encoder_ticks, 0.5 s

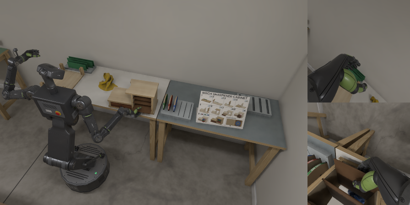R joints -19 16 46 121 -155 64 -9, 346 -576 63, 90 -43 -3, -10 -14 -99, 24, tips 15 27 125, 21 66 126, 4 67 125, -13 67 122, -28 68 109. L joints -7 69 62 123 83 -69 90, 398 408 460, 67 -69 -26, -72 -70 -2, 60, tips 15 -10 124, 21 -85 126, 4 -84 126, -13 -85 122, -28 -87 109. Torso joints 460. Base. Camera -916 -1041 1528, 68 18 -71, 27 -96 1
1831,2234,2570,3419,290,2771,1941,24,15,27,125,21,66,126,4,67,125,-13,67,122,-28,68,109,1964,2833,2757,3443,2996,1259,3073,60,15,-10,124,21,-85,126,4,-84,126,-13,-85,122,-28,-87,109,460,0,0,2048

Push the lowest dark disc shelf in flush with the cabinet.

1798,2225,2594,3431,318,2759,1929,24,15,28,124,21,66,126,4,67,125,-12,67,122,-28,69,109,1964,2833,2757,3443,2996,1258,3073,60,15,-10,124,21,-85,126,4,-85,126,-13,-85,122,-28,-87,109,460,0,0,2048
